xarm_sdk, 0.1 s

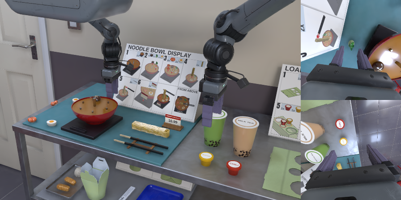R 268 -305 1079, 0 0 -100, -100 -7 0, 94. L 493 261 951, 0 0 -100, -98 -19 0, 42. Base. Camera -658 -633 1556, 78 47 -40, 52 -86 1
right.set_servo_cartesian([268.2, -304.6, 1078.7, 179.9, 0.1, -86.0])
right.set_gripper_position(850)
left.set_servo_cartesian([492.8, 260.8, 950.9, 179.9, -0.1, -78.9])
left.set_gripper_position(379)
base.move(0.0, 0.0, 0.0)

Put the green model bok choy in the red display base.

left.set_servo_cartesian([492.0, 260.2, 941.9, 179.8, -0.1, -79.4])
